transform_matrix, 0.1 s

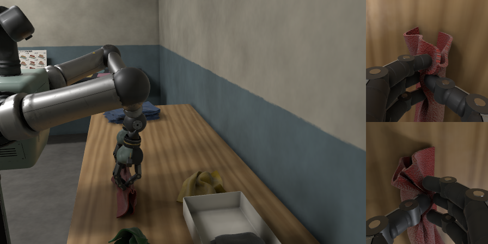R 383 -12 110, -19 1 -98, -98 0 19, 2, tips 0 -6 143, 23 5 145, 0 14 148, -23 5 145. L 385 176 109, -18 0 -98, 98 1 -18, 2, tips 0 6 143, 23 -4 144, 0 -14 147, -23 -6 145. Base. Camera 377 -1132 674, 18 94 -29, 98 -19 0
right matrix: -0.004 -0.982 -0.190 0.383 -1.000 0.003 0.005 -0.012 -0.005 0.190 -0.982 0.110; gripper: 0.002; thumb: 0.000 -0.006 0.143; index: 0.023 0.005 0.145; middle: 0.000 0.014 0.148; ring: -0.023 0.005 0.145
left matrix: -0.006 0.983 -0.185 0.385 1.000 0.006 -0.004 0.176 -0.002 -0.185 -0.983 0.109; gripper: 0.002; thumb: 0.000 0.006 0.143; index: 0.023 -0.004 0.144; middle: 0.000 -0.014 0.147; ring: -0.023 -0.006 0.145
base: 0.000 0.000 0.000

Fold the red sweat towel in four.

right matrix: -0.003 -0.976 -0.217 0.399 -1.000 0.002 0.001 -0.012 -0.001 0.217 -0.976 0.098; gripper: 0.000; thumb: 0.000 0.004 0.139; index: 0.023 0.002 0.144; middle: 0.000 0.001 0.143; ring: -0.023 0.002 0.143
left matrix: -0.006 0.977 -0.214 0.401 1.000 0.005 -0.006 0.177 -0.005 -0.214 -0.977 0.097; gripper: 0.000; thumb: 0.000 -0.003 0.138; index: 0.023 -0.003 0.144; middle: 0.000 -0.004 0.144; ring: -0.023 -0.004 0.143
